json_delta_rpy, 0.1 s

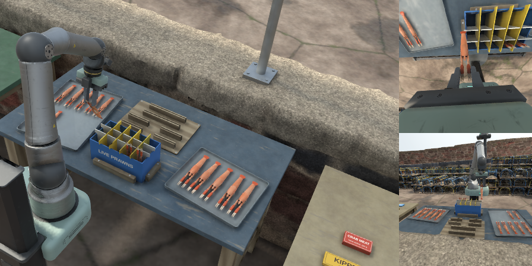R 422 130 303, -19 2 -98, 3 -100 -3, 25. Base. Camera -639 -761 1401, 69 27 -67, 45 -88 11

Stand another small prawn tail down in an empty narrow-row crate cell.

{"arm": {"position": {"x": 0.4, "y": -18.4, "z": 8.7}, "rotation": {"roll": -0.3, "pitch": 4.1, "yaw": -0.5}, "grip": 0.18}}
